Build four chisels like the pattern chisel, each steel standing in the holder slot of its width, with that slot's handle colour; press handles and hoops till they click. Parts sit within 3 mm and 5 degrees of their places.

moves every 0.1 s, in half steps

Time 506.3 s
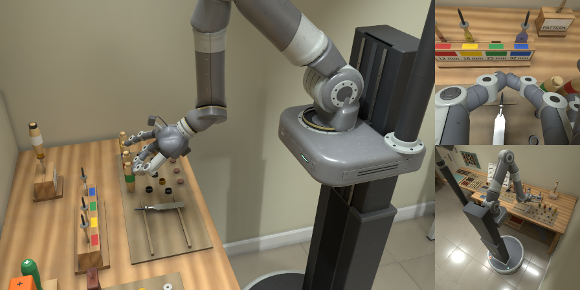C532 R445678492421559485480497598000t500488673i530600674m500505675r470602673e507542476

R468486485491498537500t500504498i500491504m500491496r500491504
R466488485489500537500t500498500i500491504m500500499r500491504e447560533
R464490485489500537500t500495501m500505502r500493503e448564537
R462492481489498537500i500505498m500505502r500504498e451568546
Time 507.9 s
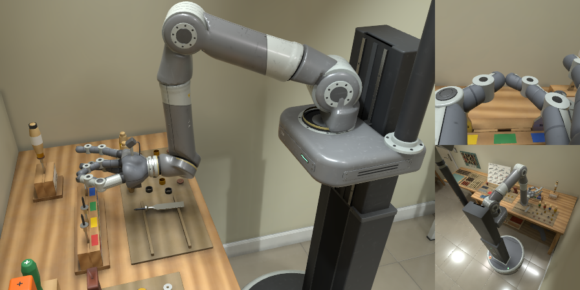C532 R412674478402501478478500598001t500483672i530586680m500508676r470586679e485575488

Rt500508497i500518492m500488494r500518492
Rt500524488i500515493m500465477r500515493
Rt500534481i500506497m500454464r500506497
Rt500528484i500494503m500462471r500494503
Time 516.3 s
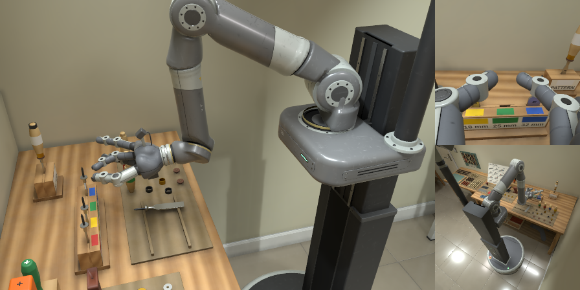C532 R424672480404519480480500598026t500474675i530620661m500524679r470616664e491561484

R551492511507502465500i500505496
R547492513509502465500t500502501m500498500
R545494510509502465500r500504496
R545498510507502465500t500502500
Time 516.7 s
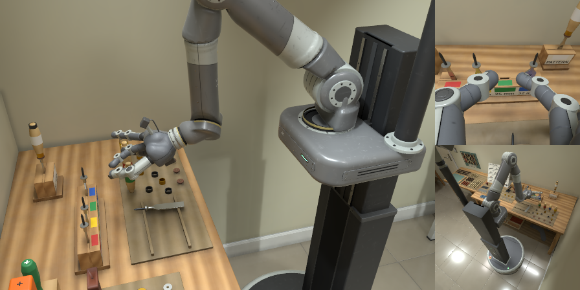C532 R435671483412544483481499598024t500475676i530625657m500522679r470622660e504544477

R543502512507502463500m500499500
R540506514509502463500m500499500
R539508512509500465500t500501500e556456492
R537512511507500465500t500501500e547466497
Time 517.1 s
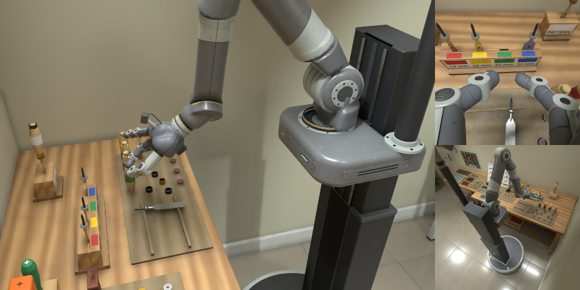C532 R445673486426566487482498598021t500476676i530625657m500521678r470622660e517533475

R534520515507502463500t500502500m500499499e534474505
R530524514509502463500t500501500
R522530513509502465500m500499500
R518536513507502465500
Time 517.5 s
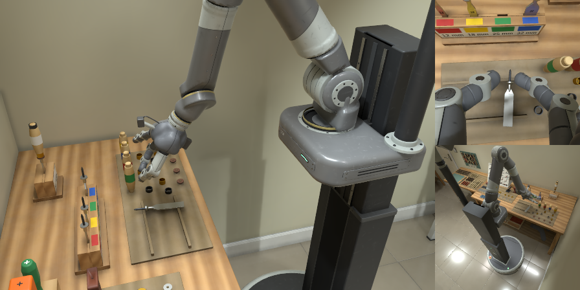C532 R452678489444582492482498598019t500477676i530625657m500520678r470622660e522529477

R512534512506502469500
R507530509506502475500
R505530505505502477500
R503528507505500479500
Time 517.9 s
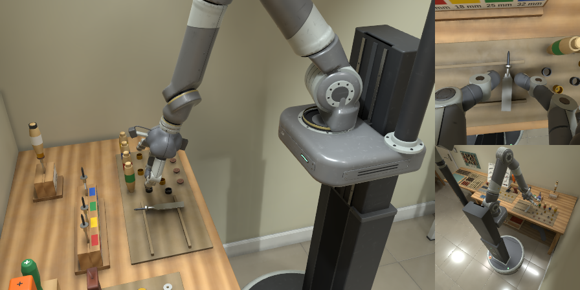C532 R455686491465594498483496599019t500477676i530625657m500520678r470622660e518531488

R499526508505500482500
R497524506504502484500e480528584
R498522502502500484500e481532580
R495526503503500482500e475538565
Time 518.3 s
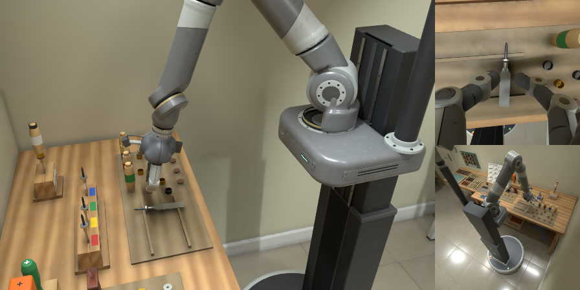C532 R455691492475597501484495599019t500477676i530625657m500520678r470622660e514536505

R495542503504502474500
R494548501506502471500
R494542499503500476500
R498528500502500484500
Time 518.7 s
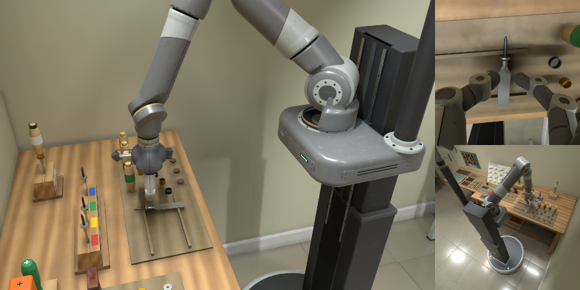C532 R454701493496600504483495598019t500477676i530625657m500520678r470622660e504548514

R500512500
R500502500
hold
hold
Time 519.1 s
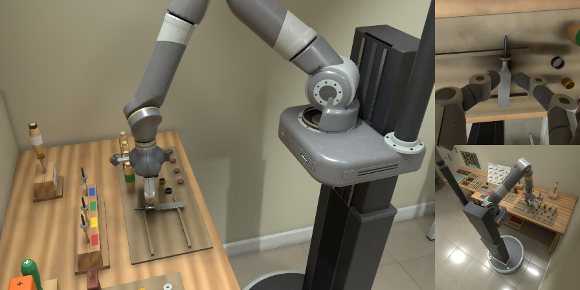C532 R454703493499600505483495598019t500477676i530625657m500520678r470622660e503551514

R500516500499500504500
R500530498499500508500
R501538496
R500536498499500504500e481522491
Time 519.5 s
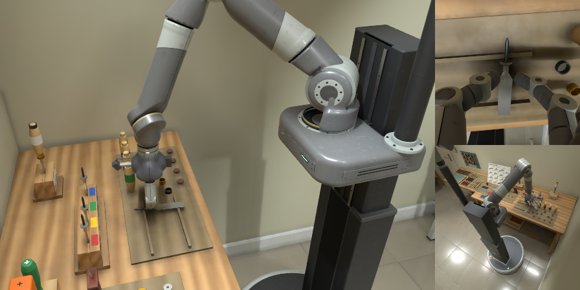C532 R454707493496600504483495598019t500477676i530625657m500520678r470622660e500553512

R500532500e485520494
R500526500e487516492
R500516500e491512495
R500508500
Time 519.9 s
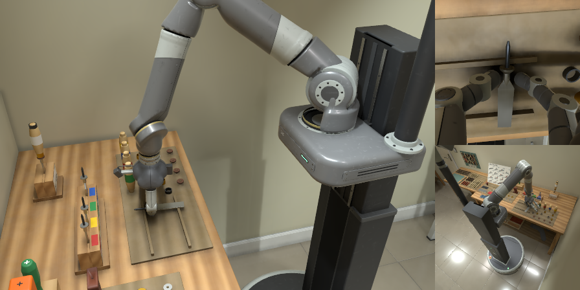C532 R454714492495600504484495599019t500477676i530625657m500520678r470622660e497557511

R500504500
hold
hold
Rt500503501m500495500r500503497
R500502502
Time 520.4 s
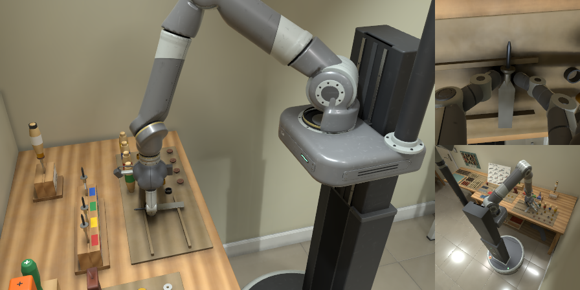C532 R454714492494600504483495599017t500478675i530625657m500519678r470622660e497557511

Rt500504501m500494500
Rt500505500m500494500
R499504504502500500500t500506500m500494500
Rt500506500m500494500
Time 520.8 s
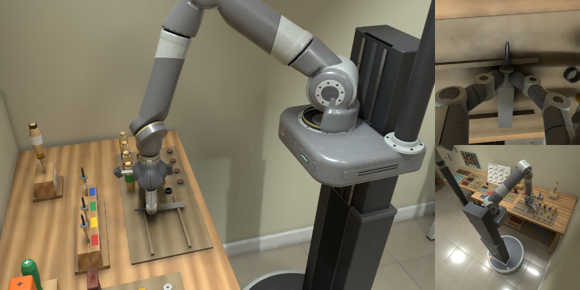C532 R454714492494600504483495598007t500482676i530625657m500512679r470621660e497557511

Rt500507497i500499501m500489495r500503497
Rt500521490i500496504m500469482r500500499
Rt500533481i500493506m500453466r500497503
Rt500536478i500491507m500450461r500494504
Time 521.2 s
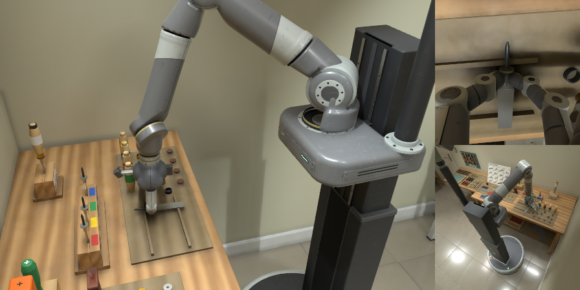C532 R454714492494600504483495599002t500484675i530620661m500510678r470617663e497557511

Ri500491507m500449461r500494504
R500498500i500494504r500493505
R500492500i500497502r500492505
R500484500r500492505
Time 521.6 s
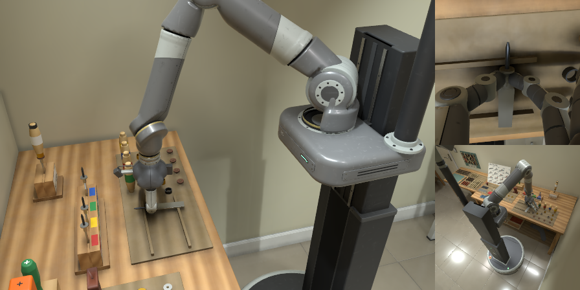C532 R454714493494600504484495598001t500485675i530606671m500510678r470609669e497557511

R500476500r500493504
R500468500500500502500r500493504
R502458500499500506500
R502450502497498518500i500502498r500495502
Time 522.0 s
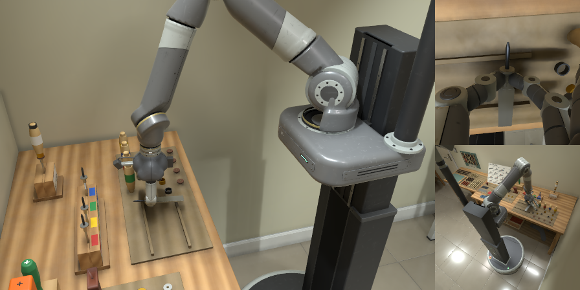C532 R453705493490599504483494598001t500485675i530605672m500510678r470600674e501551510

R504446503494498525500
R502460498495498521500r500497501e532452456
R500476500498500514500r500497501e516472456
R498486498497500510500e510480457
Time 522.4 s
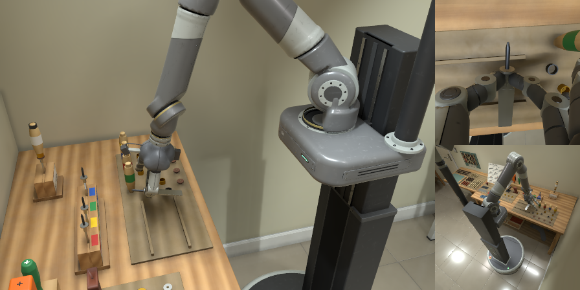C532 R453698493475597501483495598001t500485675i530602674m500510678r470596676e508540501

R503490496497500508500e508486445
R508492499499500508500e505490422
R500484500499500510500e509490408
R492474497498500514500e514490405
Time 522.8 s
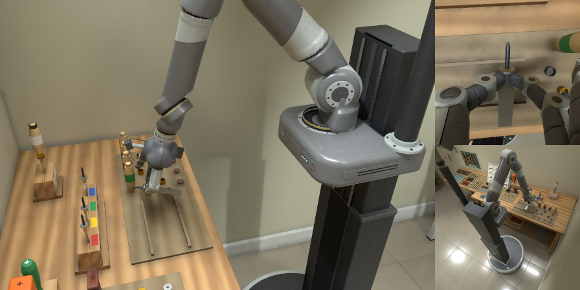C532 R453695492468595498483496599001t500485675i530602674m500510678r470595676e510537485

R491468495495498520500e517494409
R486464496494498525500
R483464494496498530500
R477464495495500532500
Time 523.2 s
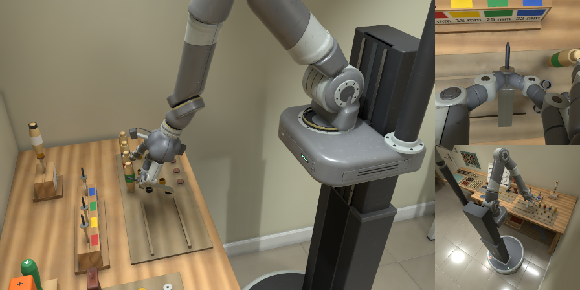C532 R450687491450587494482497598001t500485675i530602674m500510678r470595676e514536470

R473466492493500533500
R471468492493498535500
R471472492493498535500e482522485
R469476490491500535500e473528492
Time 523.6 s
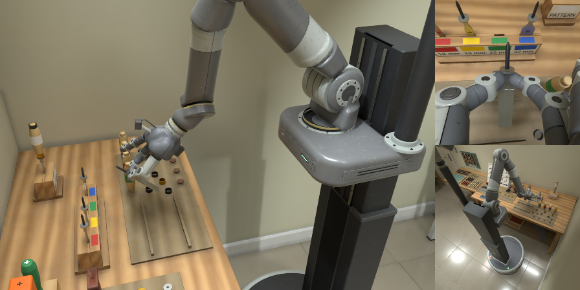C532 R444680489432573489482498598001t500485675i530602674m500510678r470595676e513539465

R465478487491500535500e467532501
R465480487493498535500e463536507
R464482487493498535500e458542512
R462484486491498535500e453548518
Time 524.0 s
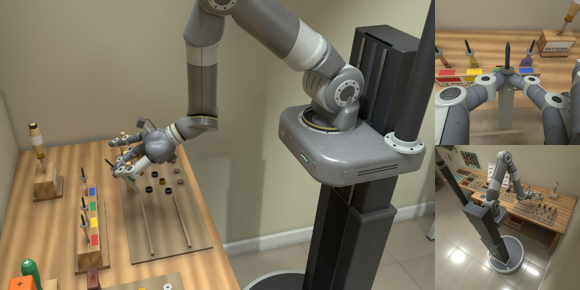C532 R434674485414549485482499598001t500485675i530602674m500510678r470595676e505546466

R458486486491498535500e452554522
R456490486491498537500e450560527
R454494483491498537500e449566531
R452498483493498535500e451568533
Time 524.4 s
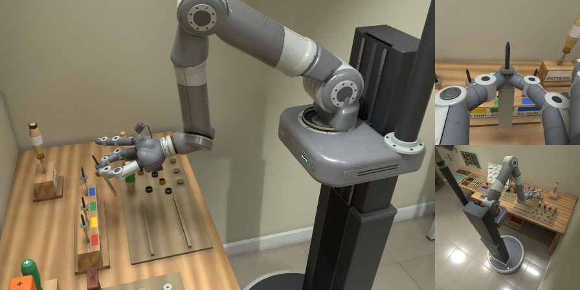C532 R425672483405526481481499598001t500485675i530602674m500510678r470595676e495558471

R452502481493498535500t500534480m500448460e452574538
R450510483491498533500e456580540
R458516486492498527500e464576537
R469518490495498521500e472568528
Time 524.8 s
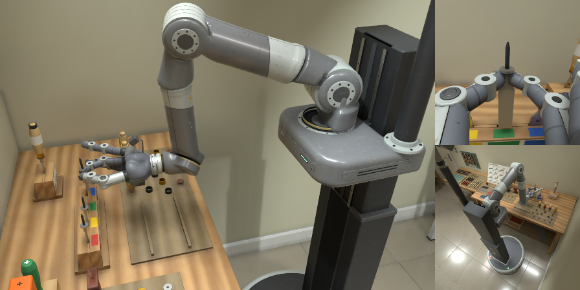C532 R414674479402502480480500598001t500485675i530602674m500510678r470595676e485574479

R483512494498498514500
hold
hold
R502498500498500500500
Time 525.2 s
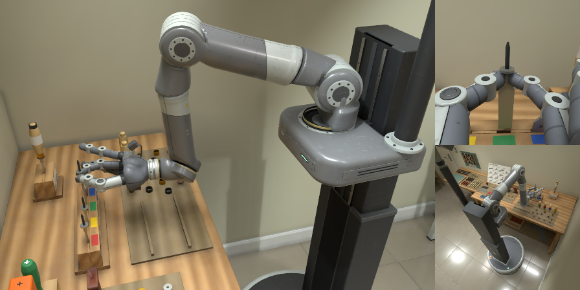C532 R412675478402496479479500598001t500485675i530602674m500510678r470595676e483580481

hold
R500502500
R498508498498502500500
R496514497496502499500
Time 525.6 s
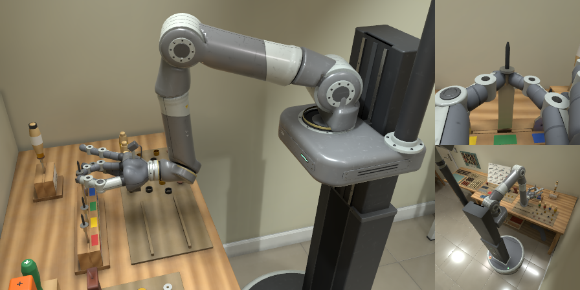C532 R412676478402496480480501598001t500485675i530602674m500510678r470595676e483580481

R498514500
R500510500
R502506500
R502508500
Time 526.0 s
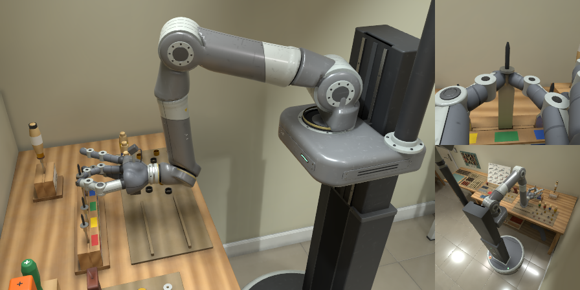C532 R412678478402496480480502598001t500485675i530602674m500510678r470595676e482583482

R504514503
R504520503
R502524500
R500526498501500496500
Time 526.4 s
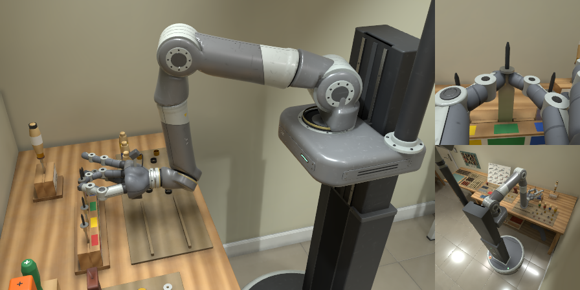C532 R412683478402496480480502598001t500485675i530602674m500510678r470595676e481587483

R500526500504500484500e505492466
R500522500508500475500e512468441
R500518498508500469500
R500518498508500469500
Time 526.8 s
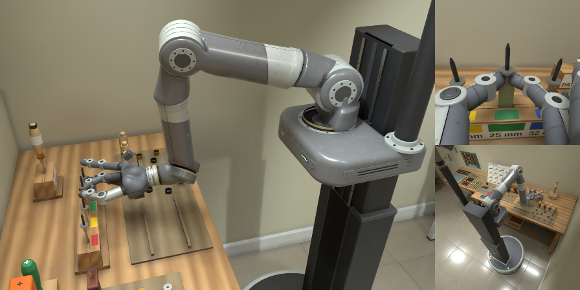C532 R412688478403512480480501598001t500485675i530602674m500510678r470595676e483582474

R502516500508502475500
R502512500507502479500
R500510500504500484500
R500506500501500490500
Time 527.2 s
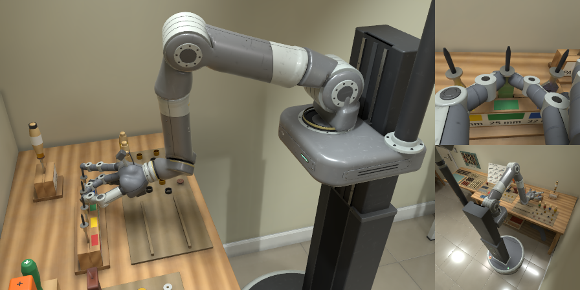C532 R412692478406529481480500598001t500485675i530602674m500510678r470595676e486577468

R500502500
hold
hold
R500500500t500523489i500504498m500462477
R500500500500498500500t500506498i500501499m500490496
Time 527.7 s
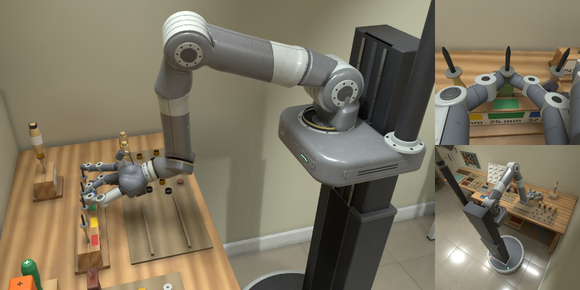C532 R412692478406530481480500598001t500485675i530602674m500510678r470595676e486576467

Rt500499500i500499500m500501500
Rt500498500i500499501m500502500
Rt500497499m500502499
Rt500495499i500503498m500505499r500504498
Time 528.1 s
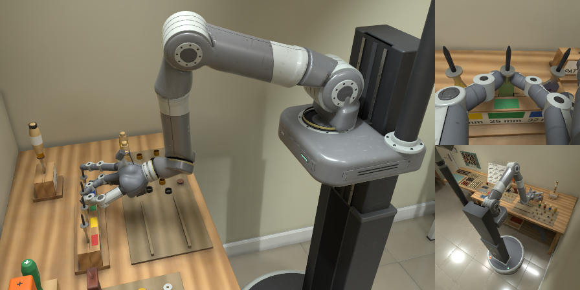C532 R412692478407530480479500598007t500483675i530602674m500514678r470595676e486576467

Rt500493500i500512492m500507499r500515492
Rt500495501i500516489m500506500r500517491
R502498500t500499501i500516488r500516490
R510494501503500494500i500509493m500501501r500514490
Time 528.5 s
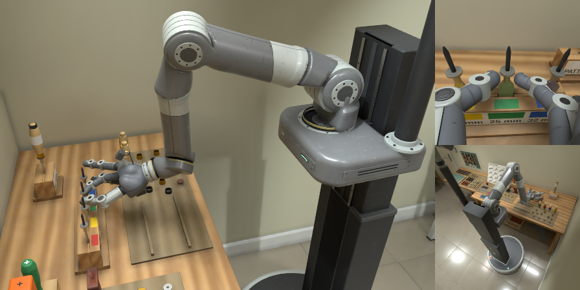C532 R412692478407530480479500598019t500477675i530617664m500520678r470612667e486576467

R516490502504500486500t500501501i500505496r500512491
R520484503507500477500i500505496r500508493e533446468
R516478502508500469500i500505496r500504496e546430462
R510474501511500465500r500502498
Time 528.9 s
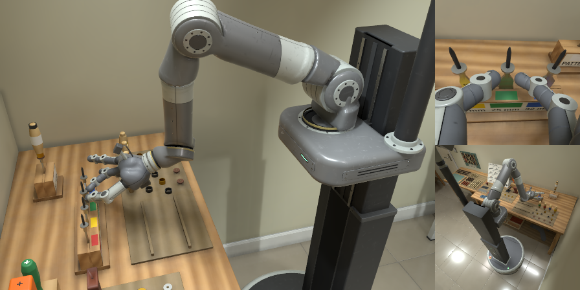C532 R416689479413545482479498598019t500478676i530623659m500520678r470623658e493565462

R504472501511500463500
R500472500511500463500i500502498
R496474499511500463500
R494476497509500463500
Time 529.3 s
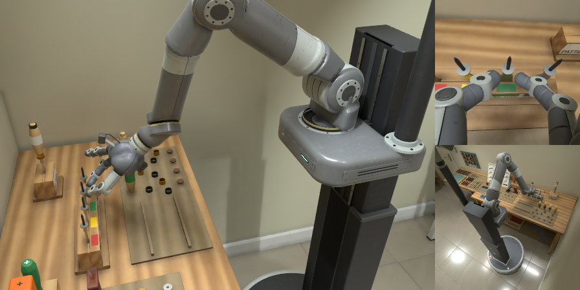C532 R417684479426565486478497598019t500478676i530623659m500520678r470625657e504550461

R494478499509500465500e527448554
R495482503508498473500e517462565
R495488503506498485500e508478558
R496494499503500490500e503486549
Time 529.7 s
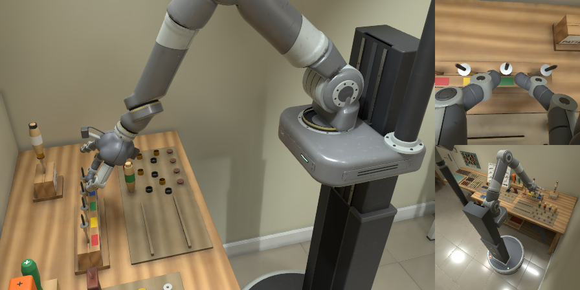C532 R416680479442581490477495597019t500478676i530623659m500520678r470625657e508541472

R501498496501500490500
R500498498501500490500
R498494500503500490500
R500500500503498490500
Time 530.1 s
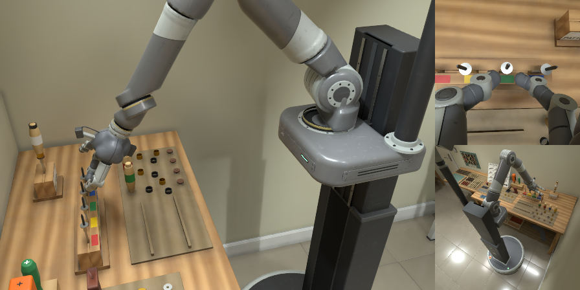C532 R416680478448585492477495597019t500478676i530623659m500520678r470625657e508539483

R500500500503498490500
R496492501501500492500
R490482501501500490500
R492484497504498484500
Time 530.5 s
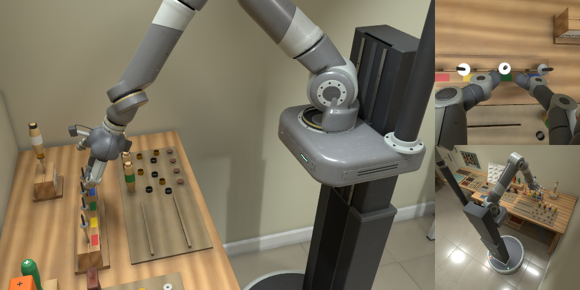C532 R415678479454589494476494597019t500478676i530623659m500520678r470625657e508542505

R495488495505498480500
R493486495505500477500
R488482496508500471500
R486480496509500465500
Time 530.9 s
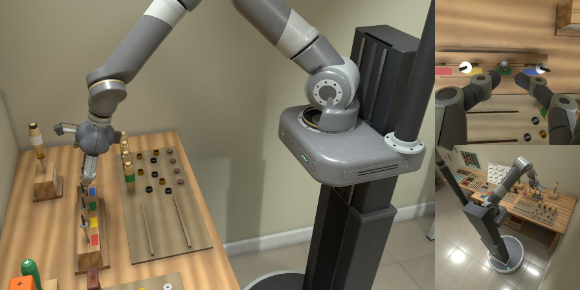C532 R413674479470596499475493597019t500478676i530623659m500520678r470625657e504548513

R485478494509498463500
R485482494509498467500
R487490492508500473500
R491498495506500483500
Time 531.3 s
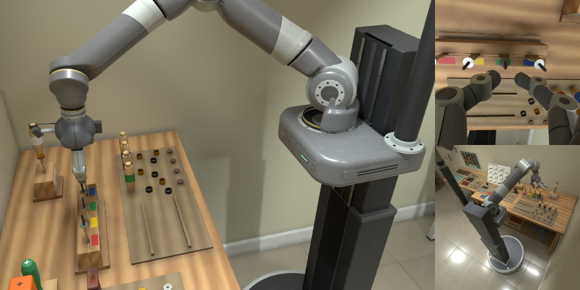C532 R410670477495600505473494596019t500478676i530623659m500520678r470625657e496557508

R494500499503500492500
hold
hold
hold
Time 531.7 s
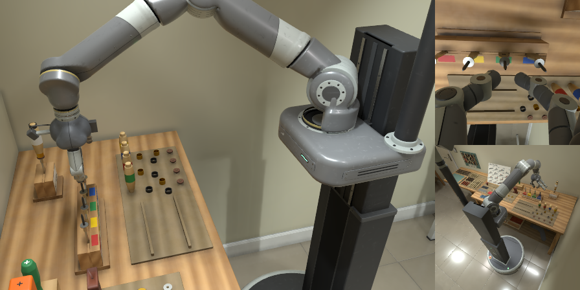C532 R410670477498600506473494596019t500478676i530623659m500520678r470625657e494559506

R498516498
R498530498
R500538500
R500538502e489522507
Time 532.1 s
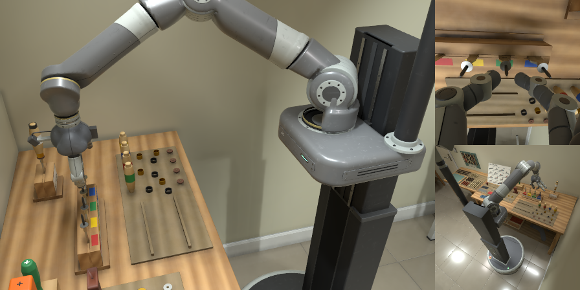C532 R410676477498600506472494596019t500478676i530623659m500520678r470625657e493562505

R500530500
R500524500
R500516500
R500508500
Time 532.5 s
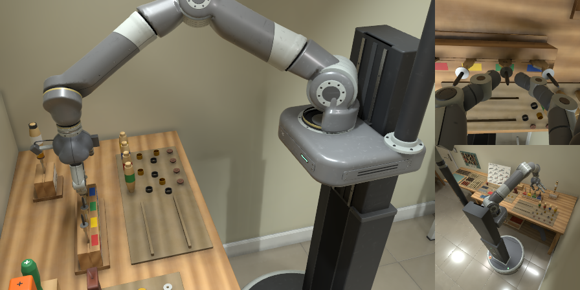C532 R409682477498600506473494596019t500478676i530623659m500520678r470625657e491565506

hold
hold
Rt500505500i500502498m500495500
R500500500t500506500m500494500
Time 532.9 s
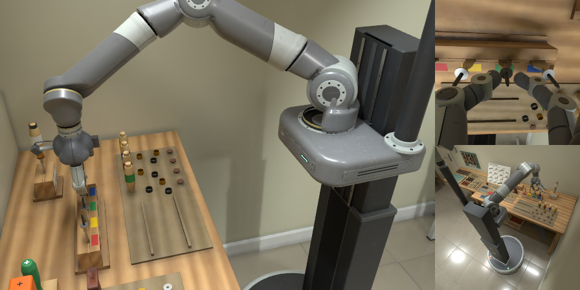C532 R409682477498600506473494596014t500480676i530622659m500518678r470625657e491565506

Rt500506500m500494500
Rt500506500m500494500
Rt500506500m500494500
Rt500506500m500494500
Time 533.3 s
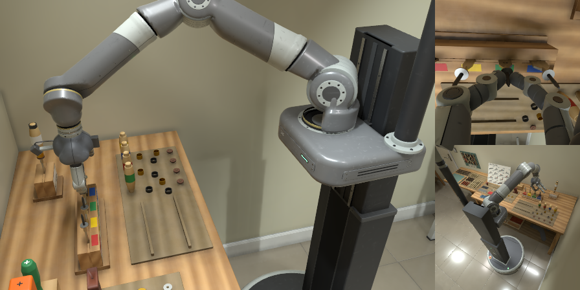C532 R409682477498600506473494596003t500486676i530622660m500513679r470625657e491565506

Rt500502499m500496498
Rt500505497i500501499m500491495r500496503
Rt500508496i500496503m500485493r500493506
Rt500510495i500493506m500485493r500492506
Ri500492506r500492506
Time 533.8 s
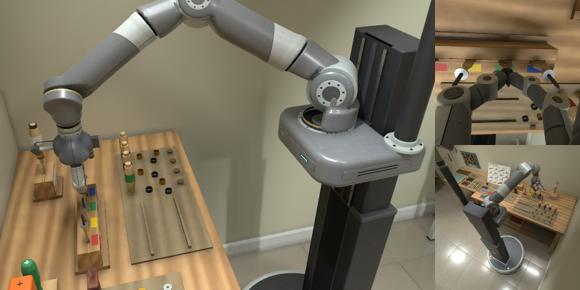C532 R409682477498600506473494596001t500487676i530616665m500511678r470619662e491565506

R500494500i500494504m500485493r500492506
R500488500t500509496i500495503r500492505
R502478500i500494504r500492505
R502468500i500493504r500492505
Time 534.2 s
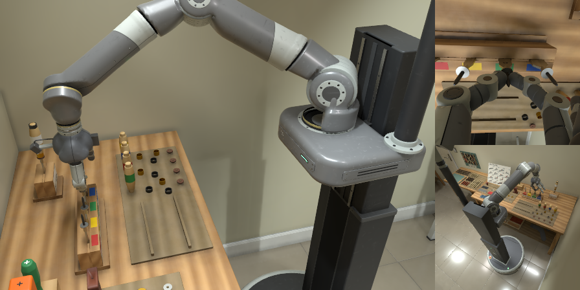C532 R410680477498600506472494596001t500487676i530608670m500511678r470609668e492564506

R500454500i500494504r500492504
R500446500i500496502r500492504
R500446500i500497502r500493504
R500452500e510482501
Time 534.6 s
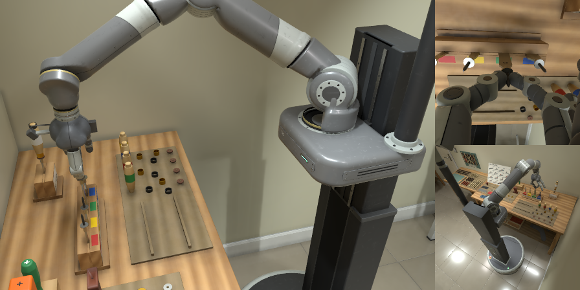C532 R410669477498600506473494596001t500487676i530602673m500511678r470599674e495558505

R500464500i500498501r500495503e508488503
R500478500500498498500i500500499
R500490498500492498500
R498496498500484500500i500498500
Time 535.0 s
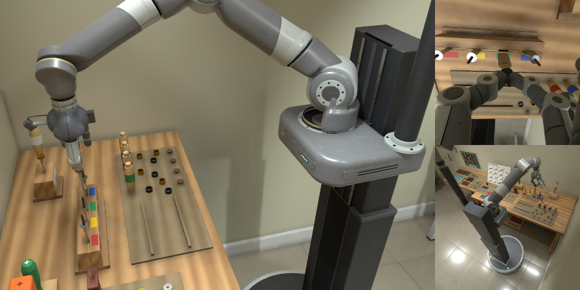C532 R409663477498600506470494595001t500487676i530601674m500511678r470595676e496556506

R500498500500474500500i500495502
R500498500500468500500i500494503
R500498500500464500500
R500500500500464500500
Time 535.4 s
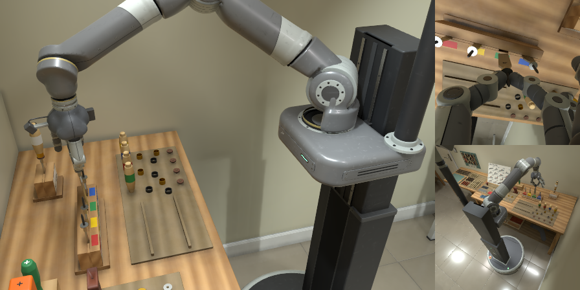C532 R409663477497600506449493586001t500487676i530595676m500511678r470595676e496556507

R500500500500464500500
R500500500500464500500e500506516
R500498500500464500500
R500498500498464500500
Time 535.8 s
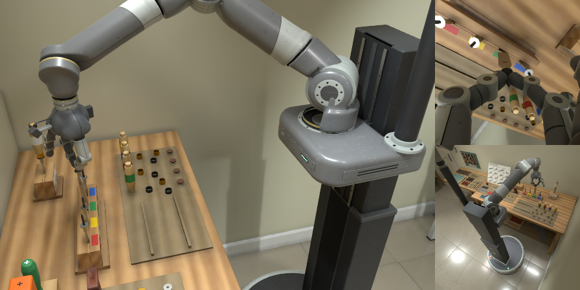C532 R409663477495600505427493568001t500487676i530594677m500511678r470595676e497557510

R500500498498462500500
R500500500500462500500
R500500502500464500500
R500500500500464500500
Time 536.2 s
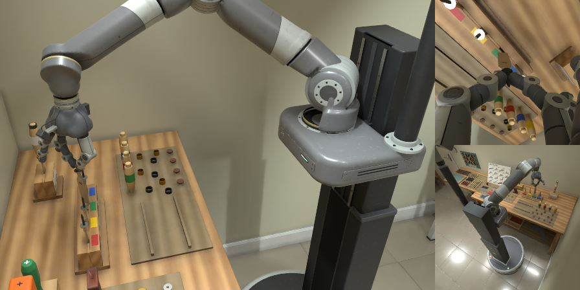C532 R409663477494600502410494544001t500487676i530594677m500511678r470595676e497557512

R500498500500464500500
R498498500500464500500
R498500500500464498500
R500500500500464498500e498512514
